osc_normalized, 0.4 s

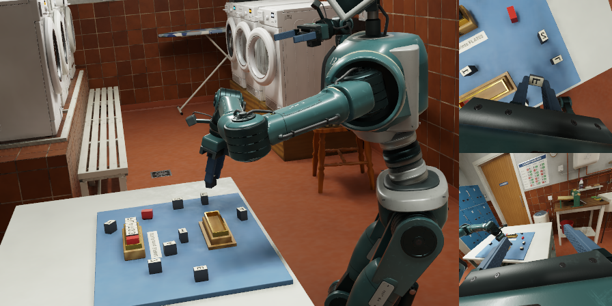R 294 -355 407, 78 62 -9, 62 -79 0, 110. L 440 137 116, 30 -9 -95, -29 -96 0, 27. Base. Camera 21 1641 617, 23 -93 -27, -97 -22 -8

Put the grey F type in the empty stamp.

[0.000, 0.000, 0.000, 0.000, 0.000, 0.000, -1.00, -0.040, 0.183, 0.022, -0.008, 0.009, -0.450, 0.97, 0.000, 0.000, 0.000]
